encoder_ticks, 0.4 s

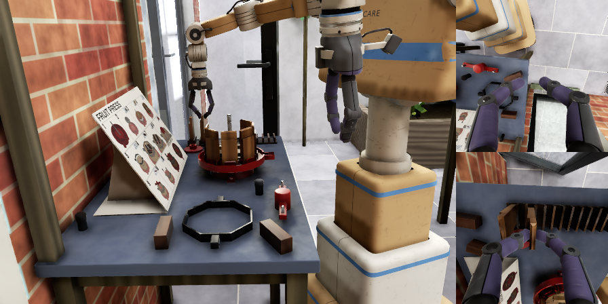R joints 79 67 -96 48 -74 8 -87, 330 -642 119, 0 0 -100, -94 35 -1, 3, tips 0 -9 145, 0 11 146. L joints 129 36 -124 124 -62 25 70, 310 245 276, -9 -6 -99, 23 97 -8, 22, tips 0 19 146, 0 -19 146. Torso joints 590. Base. Camera 651 739 441, -27 -91 -32, -95 31 -5
2949,2815,956,2596,1201,2134,1054,3,0,-9,145,0,11,146,3511,2461,635,3457,1341,2334,2846,22,0,19,146,0,-19,146,590,0,0,2048

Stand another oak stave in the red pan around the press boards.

3103,2868,898,2762,1116,2100,1200,0,0,5,139,0,-10,135,3506,2461,630,3458,1345,2327,2846,22,0,19,146,0,-20,146,594,0,0,2048
